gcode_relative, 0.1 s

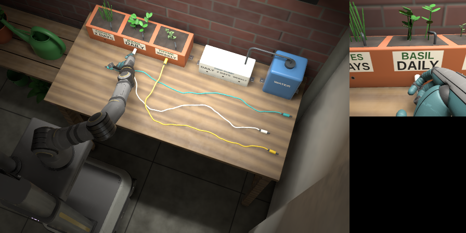R 578 -72 903, 22 68 -70, 94 -33 -2, 17, tips 14 18 90, 14 61 92, 5 36 62. Base. Camera -225 -666 2570, 35 15 -93, 36 -93 -1

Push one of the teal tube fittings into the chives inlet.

G91 G1 X-5.4 Y1.7 Z-2.8 A0.2 B-0.4 C3.7 S17.6
